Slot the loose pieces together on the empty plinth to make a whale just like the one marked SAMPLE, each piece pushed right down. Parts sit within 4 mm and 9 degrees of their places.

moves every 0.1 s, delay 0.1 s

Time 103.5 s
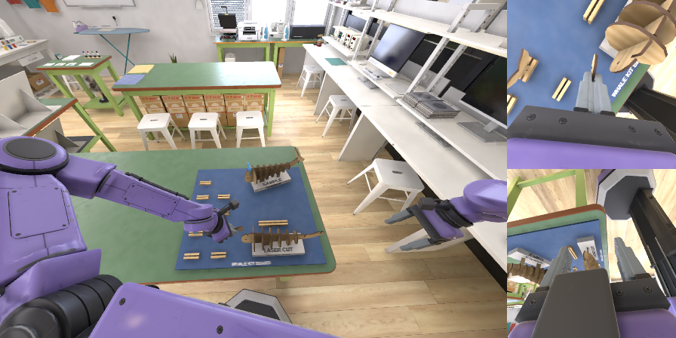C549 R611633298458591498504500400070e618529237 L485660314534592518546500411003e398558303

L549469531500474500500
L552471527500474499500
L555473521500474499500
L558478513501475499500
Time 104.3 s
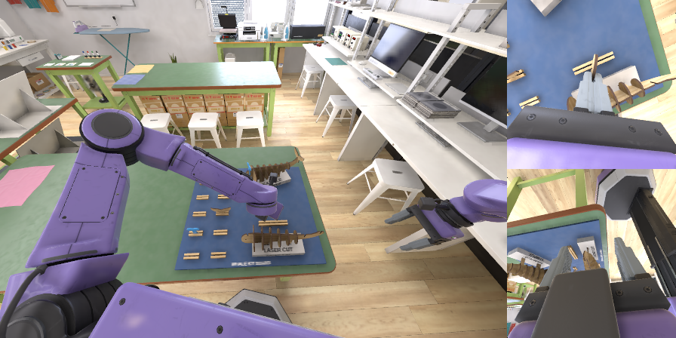C549 R611632298458591498504500400070e618529237 L520645325518592534588501452003e434553317

L555504470500474499500
L551509465500475500500
L548512461500475500500
L543513461501476500500
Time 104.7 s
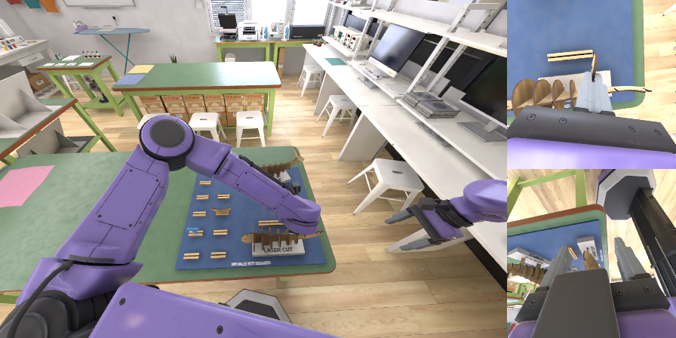C549 R611633298458591498504500400070e618529237 L536646317509592538597500476003e459556316

L535513465501479499500
L526510473500485499500
L514506484500491499500
hold
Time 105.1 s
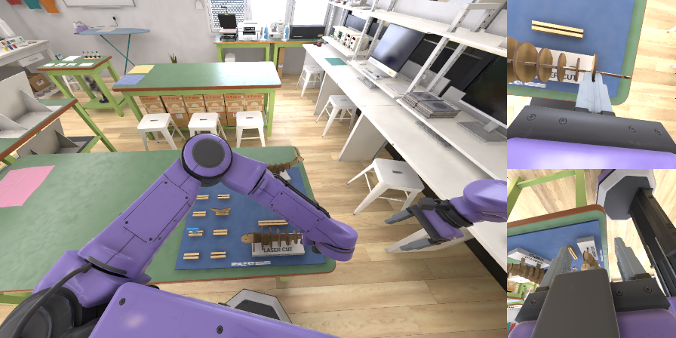C549 R611633299458591498504500400070e618529237 L548650306499592539600500501003e478562310

hold
hold
hold
L500505500
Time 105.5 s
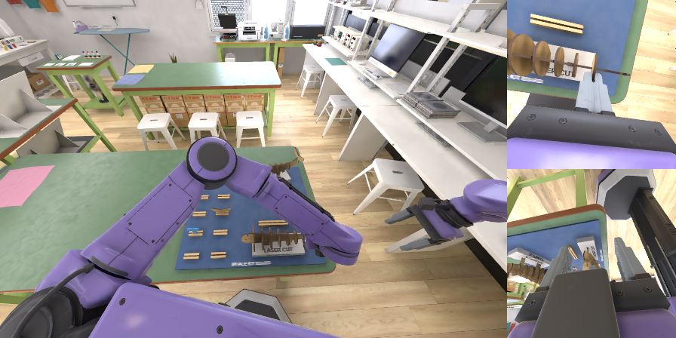C549 R611633298458591498504500400070e618529237 L550651304498592539600500505003e480563309

L500512500
L500519500
L500522500
L500523499
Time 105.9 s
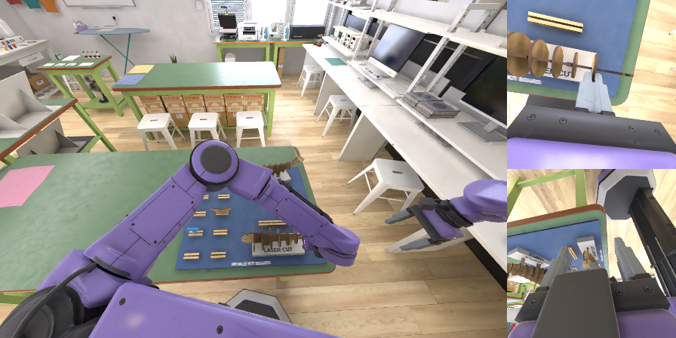C549 R611633298458591498504500400070e618529237 L550654304498592539600500505003e481565309

L500522499
L500521499
L500519500
L499514500
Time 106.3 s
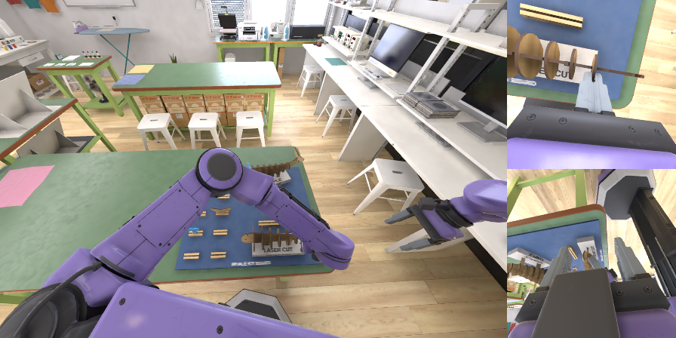C549 R611633298458591498504500400070e618529237 L550662304498592539600500504003e482570308

hold
hold
hold
hold
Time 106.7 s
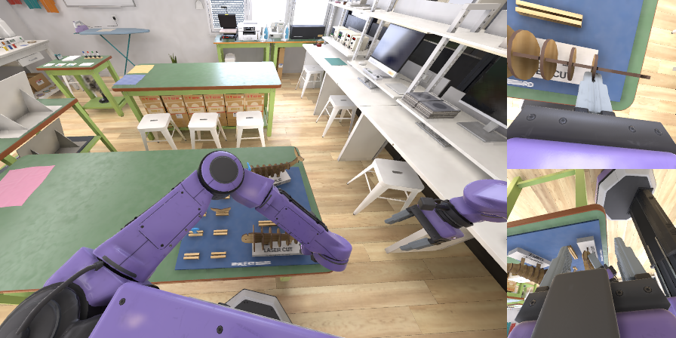C549 R611633299458591498504500400070e618529237 L550664304499592540600500504003e483572308

L499502500499500500513
hold
hold
hold
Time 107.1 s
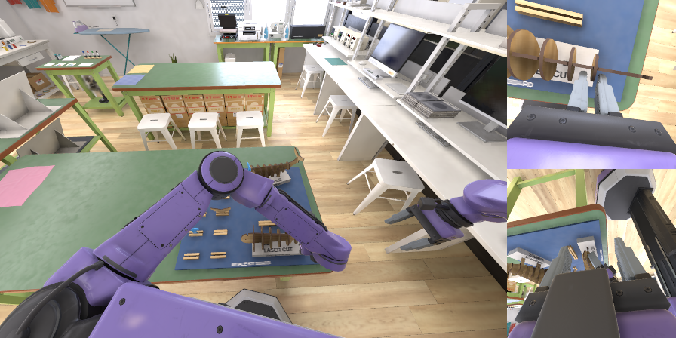C549 R611633298458591498504500400070e618529237 L550665304499592539600500504016e483572308

L500497499
L500485497
L499470496500501500500
L494460497500504500500
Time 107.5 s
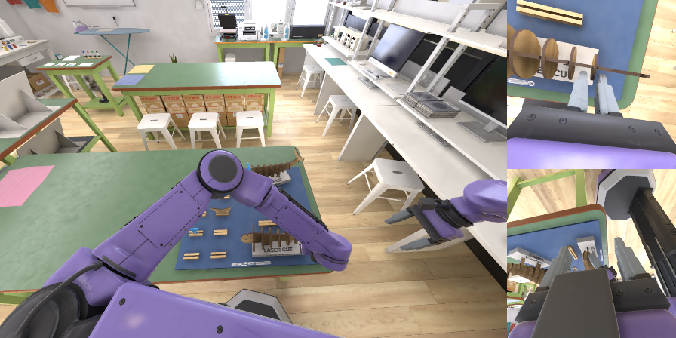C549 R611633298458591498504500400070e618529237 L550662303499592539600500504016e482571308

L486458501500508500504
L474468510501514500500
L464479519501519500506e453473517
L457489524501523500500e445477517
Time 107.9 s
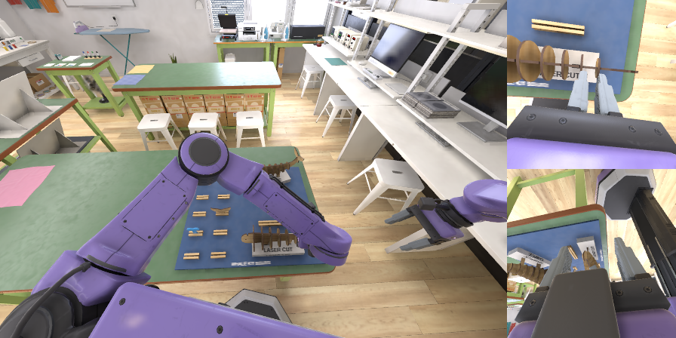C549 R611633299458591498504500400070e618529237 L545650305503592539600499494016e476562311

L454495526500525500509
L454498525500525500500
L454500525500525500500
L454501525500524500500
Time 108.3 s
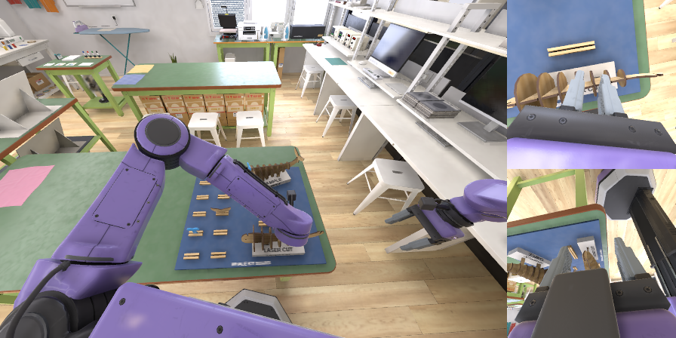C549 R611632298458591498504500400070e618529237 L530648313514592537594499466025e457556316

L454503525500524500505
L454504524501525500500
L454506524501525500500
L454508523501525500500
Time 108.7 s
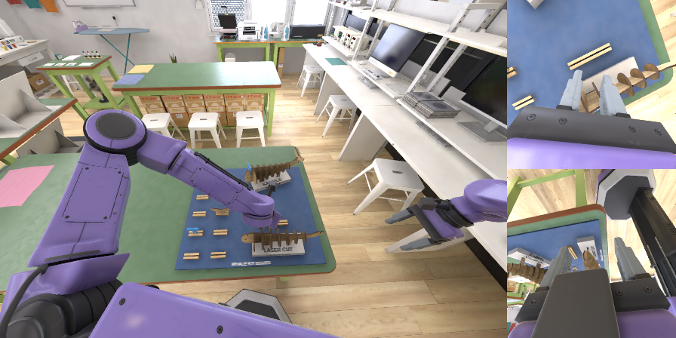C549 R611632298458591498504500400070e618529237 L517649320523592533583499444030e435554317

L454509523500524500505
L454511523500524499500
L455513524500525499500
L455515524500525499500
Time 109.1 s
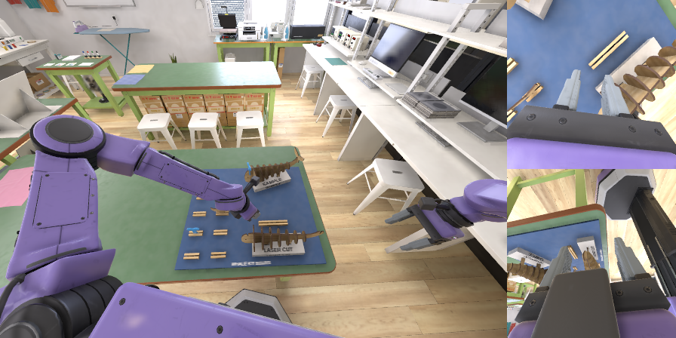C549 R611632298458591498504500400070e618529237 L500652329533591525561499421035e416554312

L455517523501525500504
L457519523501525500500
L458522522501525500500
L459526521501525499500
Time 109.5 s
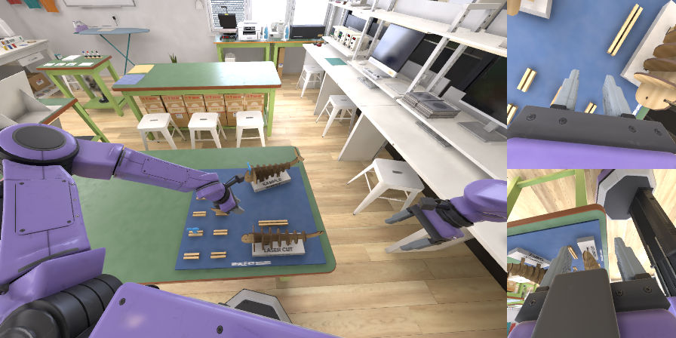C549 R611632298458591498504500400070e618529237 L486658336539591515537499407039e404554306

L460529519501524499500
L466528516501522499500
L474524512500518500500
L485515507500512500500
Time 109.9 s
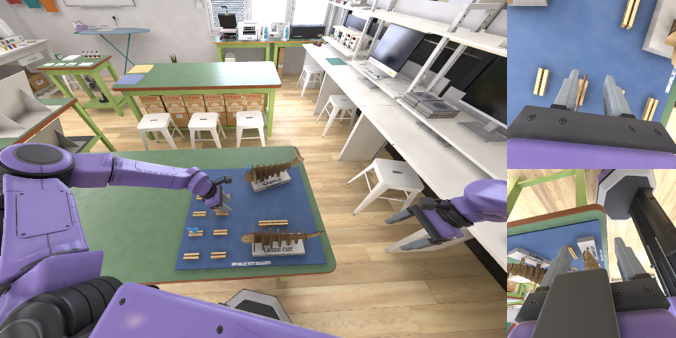C549 R611632298458591498504500400070e618529237 L474666342542591506514500401039e397563303

L493508503
hold
hold
hold
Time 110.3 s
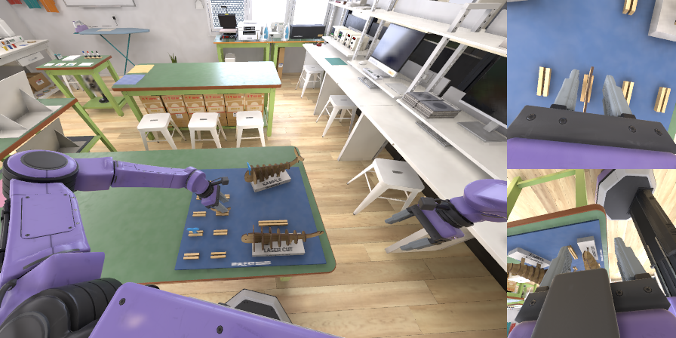C549 R611632298458591498504500400070e618529237 L470670344542591501504500400039e396567303

hold
L500511500500500500489
L500522501501500500475
L500529501
L500528501
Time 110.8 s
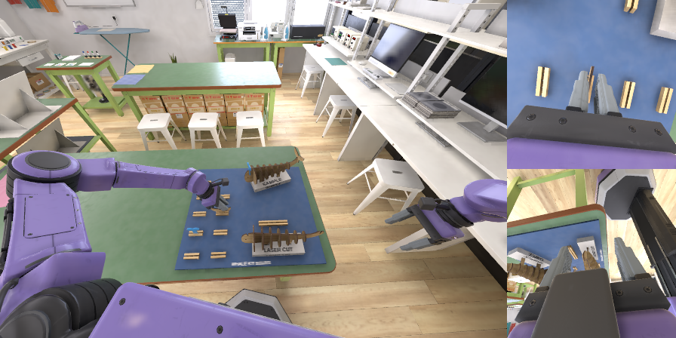C549 R611632298458591498504500400070e618529237 L471671344542591501504500400015e397568304

L500520500500500500500
hold
hold
L500500500500500500486
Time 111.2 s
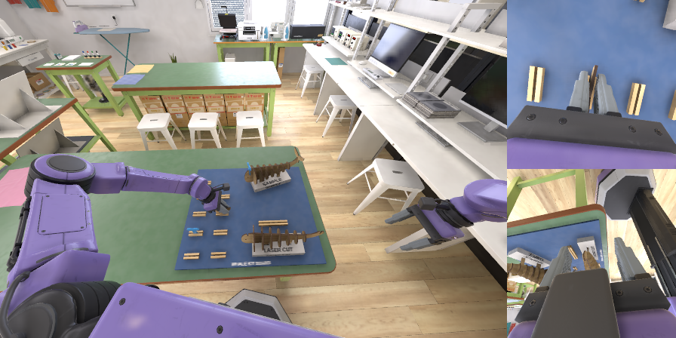C549 R611632298458591498504500400070e618529237 L471680344542591501504500400014e399573306

L500500500
hold
hold
L500498500
L501485500500499500500
